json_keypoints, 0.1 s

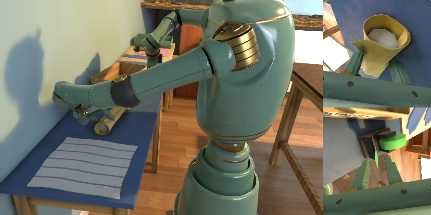R 381 -367 127, 1 -62 -78, 2 -78 62, 30. L 510 62 36, -49 -50 -71, 84 -5 -54, 50. Base. Camera 212 940 555, 8 -89 -44, -99 -12 6
{"right": {"points": [379.5, -292.2, 220.6, 380.4, -347.3, 111.0, 381.3, -386.8, 142.5]}, "left": {"points": [569.7, 121.7, 121.6, 539.5, 59.9, 17.3, 481.3, 63.7, 55.1]}, "base": [0.0, 0.0, 0.000]}

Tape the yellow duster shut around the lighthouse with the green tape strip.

{"right": {"points": [380.0, -291.6, 219.9, 381.2, -358.5, 119.7, 381.6, -374.4, 132.5]}, "left": {"points": [569.7, 121.7, 121.7, 535.7, 60.1, 19.9, 485.0, 63.4, 52.9]}, "base": [0.2, 0.0, -0.001]}
